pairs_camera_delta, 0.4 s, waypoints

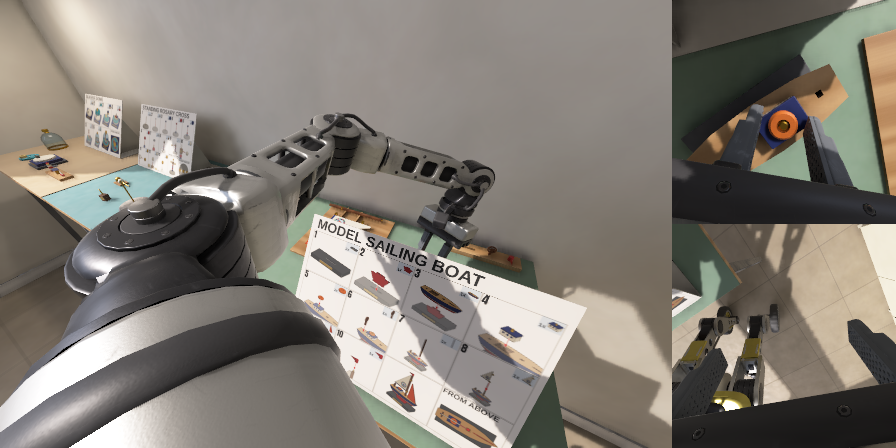R 397 235 -4, 0 77 63, 68 46 -57, 110. L 226 84 551, -22 84 49, -55 -52 65, 38. Base. Head 57 39. Camera 1351, 0 -78 -63

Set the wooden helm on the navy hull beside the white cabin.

R: position x=+0 y=+0 z=+0 | L: position x=-3 y=-12 z=-11 rotation rx=+0.2 ry=+0.0 rz=+0.4
